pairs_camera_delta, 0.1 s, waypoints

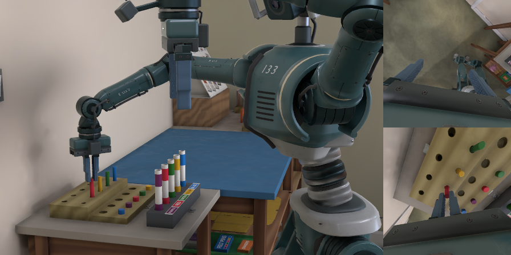R -295 146 1704, 0 98 19, 87 -10 49, 11. L -19 -50 922, 1 98 19, -12 -19 97, 110. Base. Camera 563, -1 -98 -19

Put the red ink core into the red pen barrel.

R: position x=+9 y=-88 z=-17 rotation rx=+0.1 ry=+0.2 rz=+0.3 grip=-4 | L: position x=+0 y=+0 z=+0 | base forward=+0 left=+0 turn_left=+0.0
